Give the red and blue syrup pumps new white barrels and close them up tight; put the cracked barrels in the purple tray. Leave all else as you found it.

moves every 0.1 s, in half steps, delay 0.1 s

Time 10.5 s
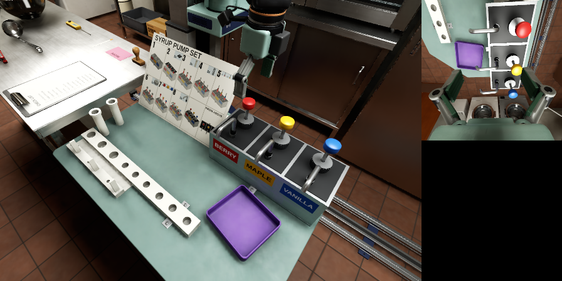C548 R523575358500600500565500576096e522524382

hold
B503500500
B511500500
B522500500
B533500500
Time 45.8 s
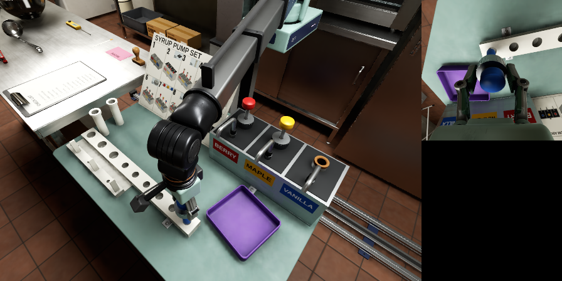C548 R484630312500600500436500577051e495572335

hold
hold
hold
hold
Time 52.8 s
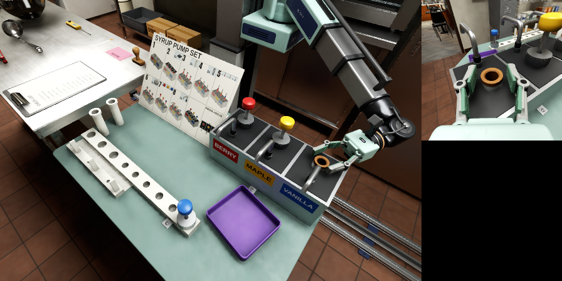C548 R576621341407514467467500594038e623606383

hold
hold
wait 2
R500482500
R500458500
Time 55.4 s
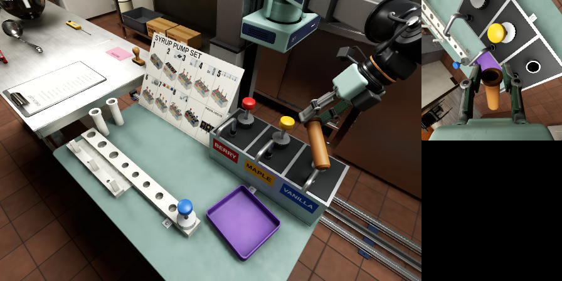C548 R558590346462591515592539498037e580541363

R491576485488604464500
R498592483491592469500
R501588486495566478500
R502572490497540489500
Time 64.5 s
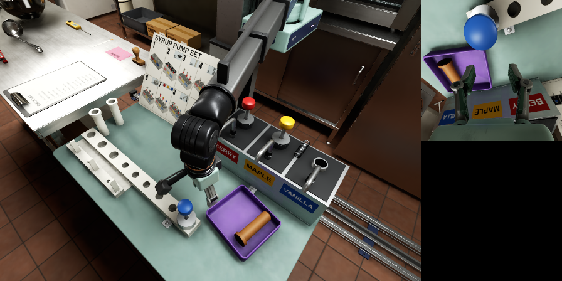C548 R492633328507600505447500585058e499574348

R393480618499514504500
R393480618499514504500
R393480618501514504500
R391478617501514504500
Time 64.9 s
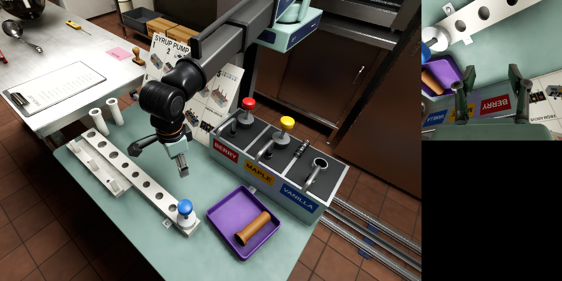C548 R471629350505600503455499589058e484571367

R391480615500516502500
R391480615500516502500
R391480615499516504500
R391480615499516504500
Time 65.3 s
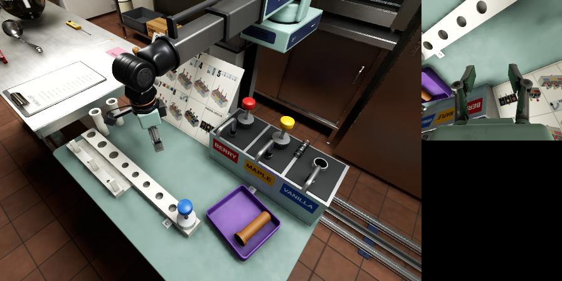C548 R452625370504600502463499593058e468568385

R391480617499516504500
R391480617499516504500
R391480617499514504500
R391482615499516504500
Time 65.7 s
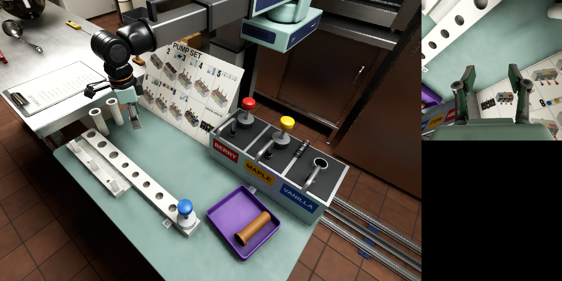C548 R434622389502600501472500596058e453565403

R389484615499516504500
R392488614500516502500
R398492607500514502500
R419500585500510502500
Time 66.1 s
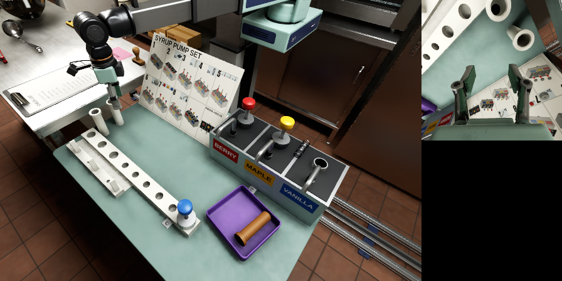C548 R417620406501600500480500598058e437563420

R442506560501508502500
R470508532
hold
hold
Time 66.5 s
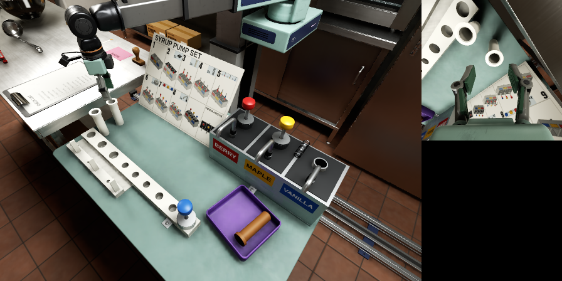C548 R410621413500600500483500599058e431564426

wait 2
R500500500
R500502502
R497512503
R497524505
R495538503
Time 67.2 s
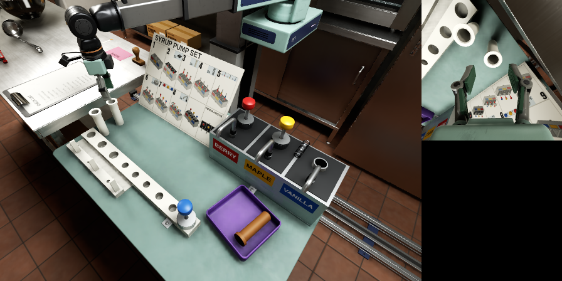C548 R409622414500600500483500599058e431565427

R497546503
R498544501
R500534502
R500520500
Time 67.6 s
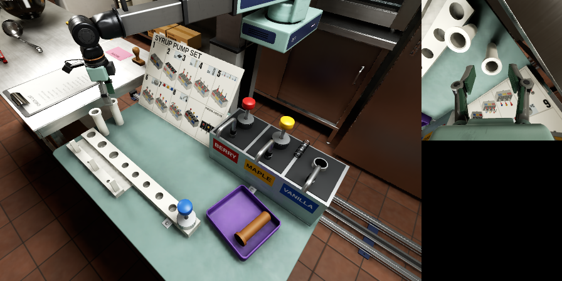C548 R409629414500600500483500599058e430572427

hold
hold
R500500500500500500473
hold
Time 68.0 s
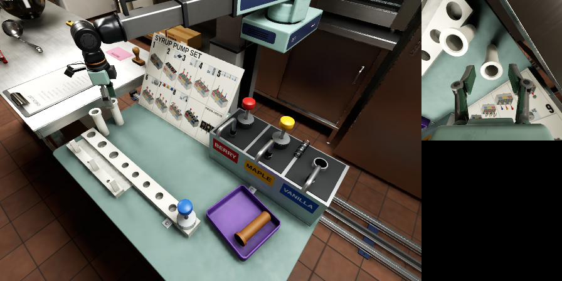C548 R409631414500600500483500599058e430572427

R500500500
hold
hold
hold
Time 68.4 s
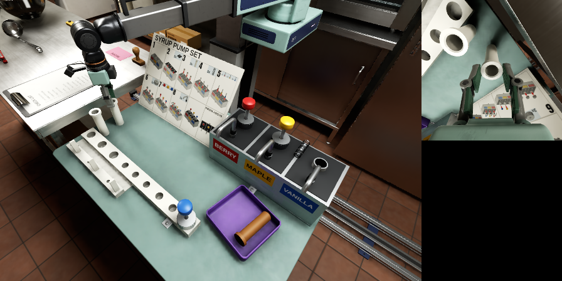C548 R409631414500600501483500599038e430572427

hold
R500500500500500500493
R500500500500500500504
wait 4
R500482500
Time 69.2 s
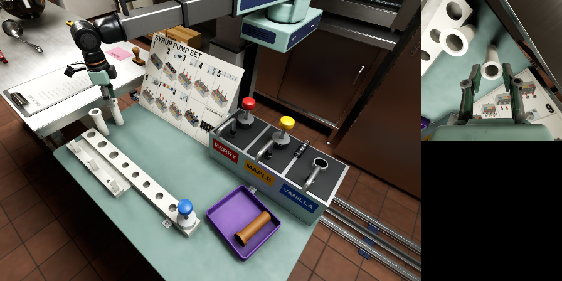C548 R409631414500600501483500599038e430572427

R502462499
R512426495500498502500
R526402488
R552388474499494504500
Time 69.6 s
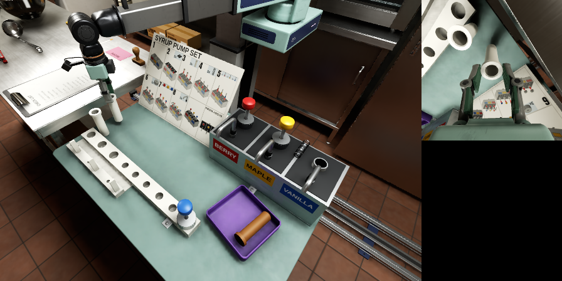C548 R411621413499600500482500598038e432564427

R577386461499492506500
R599394450499488506500
R612404445499488506500
R618414440497488505500
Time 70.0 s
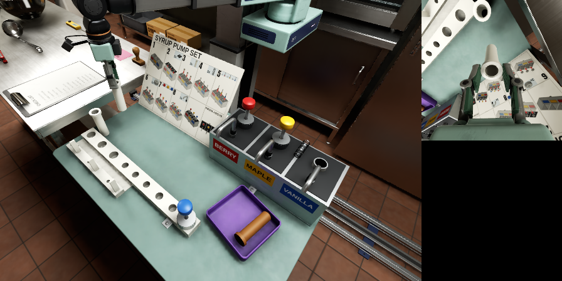C548 R425602406496600499477500597038e448548421

R622422437495488505500
R625426436495488505500
R627432434495488503500
R629434435495488503500
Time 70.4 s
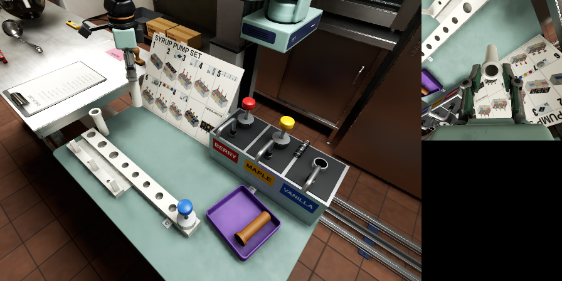C548 R446589396493600496470501595038e468537415

R632440433495488503500
R632442433496488501500
R632446433494488501500
R634450434494488499500
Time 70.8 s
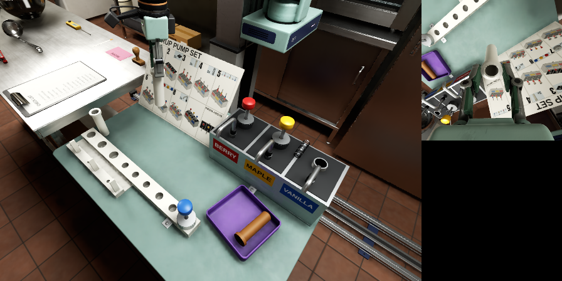C548 R469579385492599493464503593038e489529407

R636454432494488499500
R638458433496488499500
R638462433496490499500
R640466433498490500500
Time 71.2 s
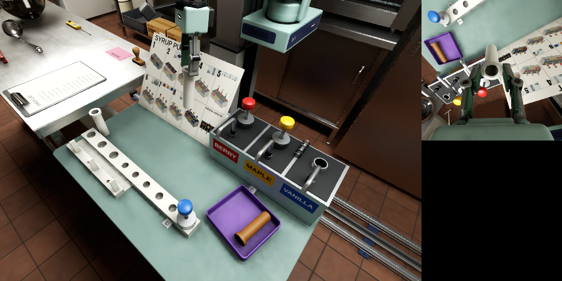C548 R495571372492599490457506590038e509522400

R642472434499488498500
R644478434499488496500
R644482434499488496500
R645488437501488496500
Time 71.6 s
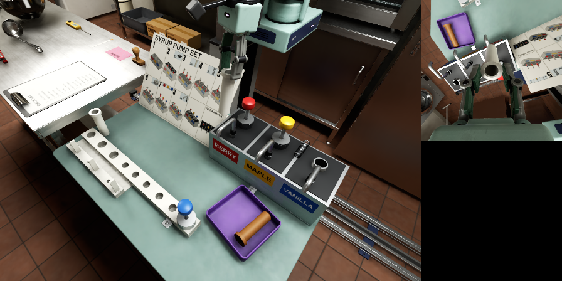C548 R519567362494599489451507587038e528519391

R645494437503488497500
R647504439505486495500
R646510441505486495500
R646520443507486496500
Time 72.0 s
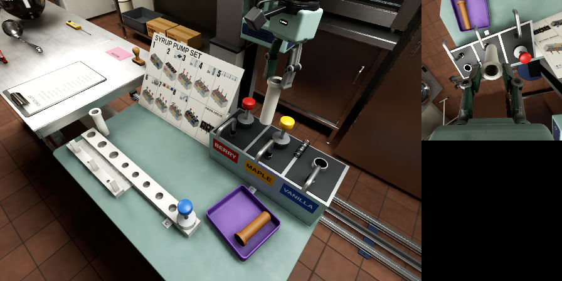C548 R544568352497600492444505583038e548518381

R645530445507488496500
R640546448509488496500
R633560452511488497500
R606578462509488496500
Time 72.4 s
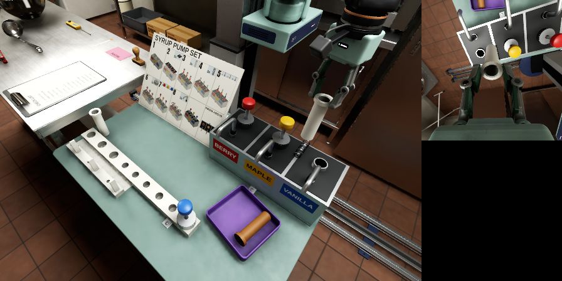C548 R565574344499600497439502579038e568524370

R577588473507492498500
R543582486
R520566495502498499500
R506538499
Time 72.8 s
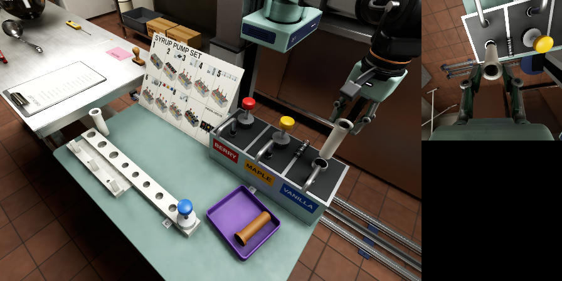C548 R575589341500600500436500577038e576535365

R500518500
hold
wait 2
R500508500
R500518500
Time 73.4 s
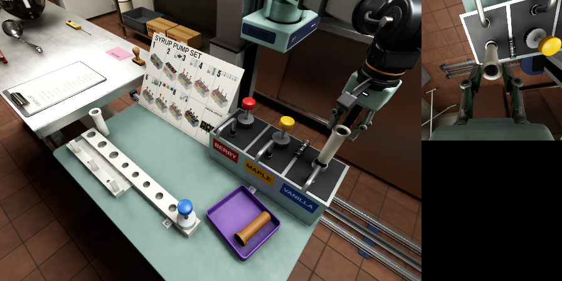C548 R575591341500600500436500577038e576538365

R500528500
R498534500
R500550500
R500566500
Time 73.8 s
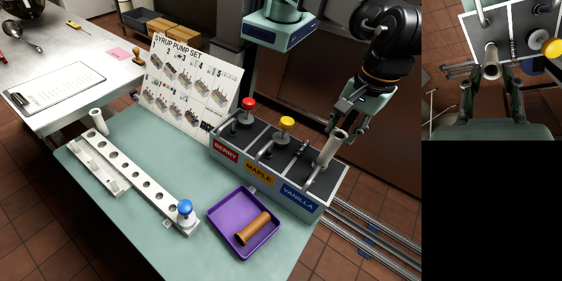C548 R575596341500600500436500577038e576543365

R500586500
R500596500
R500592500
R500580500
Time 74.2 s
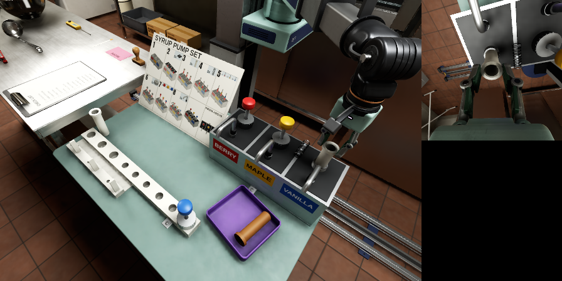C548 R575611341500600500436500577038e576556365

R500560500
R500542500
R500522500
hold
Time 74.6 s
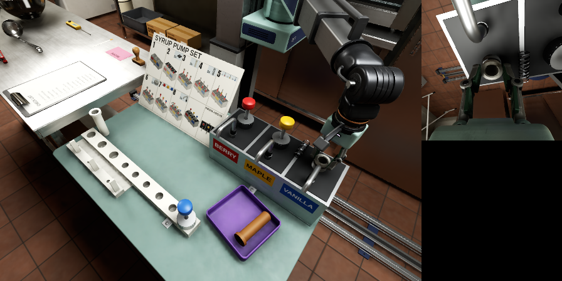C548 R575620341500600500436500577038e576563365

hold
hold
R500500500500500500514
hold
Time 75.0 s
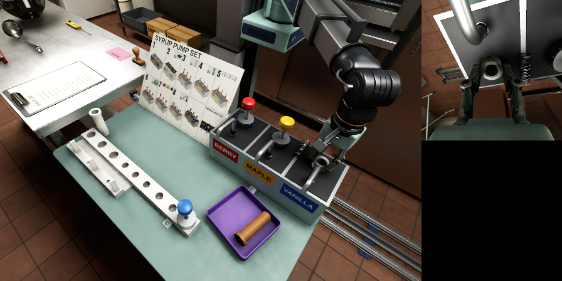C548 R575620341500600500436500577038e576563365

hold
hold
R500496500
R500480500
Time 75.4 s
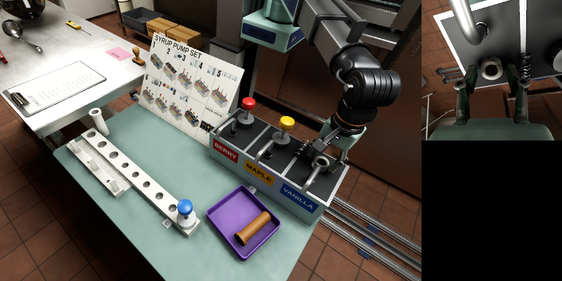C548 R575620341500600500436500577052e576563365

R500460500
R500444502498500501500
R500438508492498506481
R498456526474494522500
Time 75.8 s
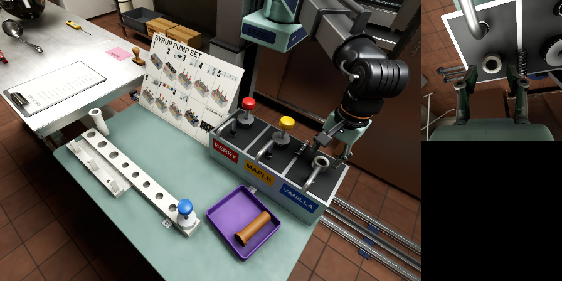C548 R575612341499600499436500577052e576556366

R497478547455490542500
R494500568435486562500
R493508581426484575500
R492510582423484578500
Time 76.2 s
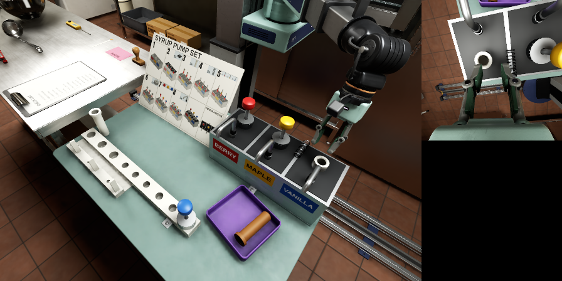C548 R574611350471590468431504572033e589560393

R495508581428484577500
R498510565441486564500
R503512548458490547500
R502512525475494527500
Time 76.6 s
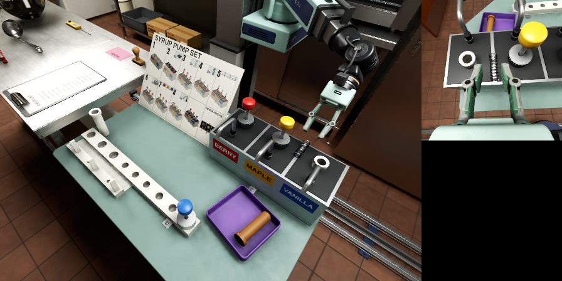C548 R573613363445554436424501565033e599577422

R502508511
hold
hold
hold
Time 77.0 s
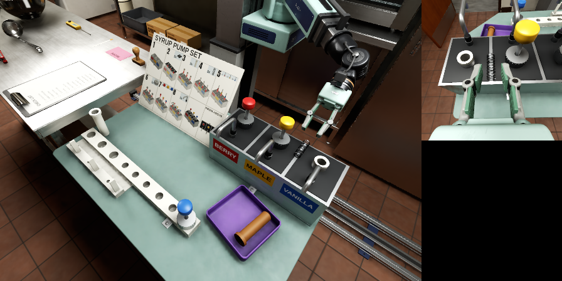C548 R573613363444550434423500564033e600580425

R496512493
R490526483
R488542481
R490550483
R496546491
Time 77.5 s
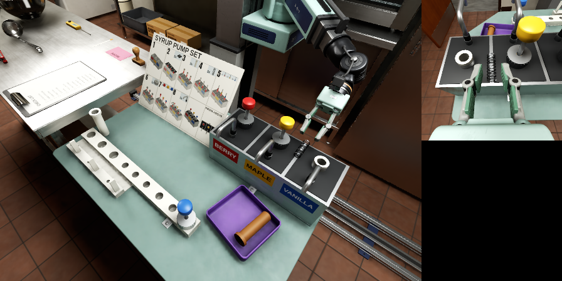C548 R572619361444550434424500564033e599585422

R499538498
R500522500
R500510500
hold
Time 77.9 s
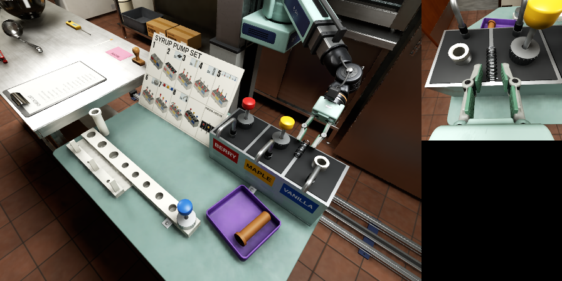C548 R571624360444550434424500564033e599589422

hold
R500500500500500500480
hold
hold
hold
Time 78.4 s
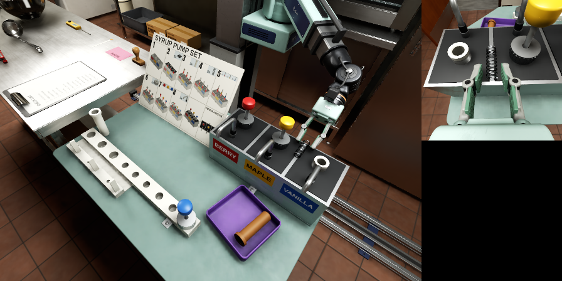C548 R571624360444550434424500564025e599589422

hold
hold
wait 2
R500482500
R500462500499502498500
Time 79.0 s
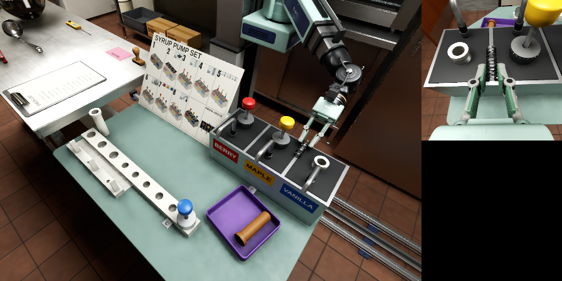C548 R571622360444550434424500564019e599589422

R501440494495508480500
R501430488487516460500
R500434482479528435500
R502446476473538415500
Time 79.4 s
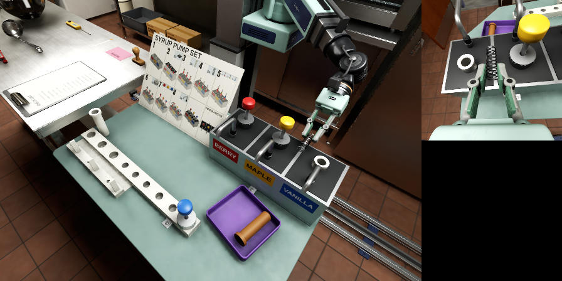C548 R572613359449557435431518570019e597577420

R503456472474548405500
R505464470477552402500
R505466470481556401500
R505468470485560402500
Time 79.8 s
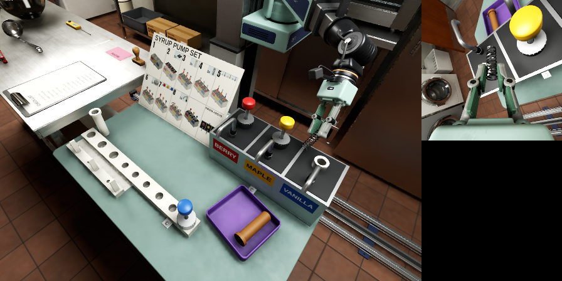C548 R572605353470574439483558579019e589565414

R505468472491562403500
R505468472497564404500
R505466472502566406500
R505466470506568407500
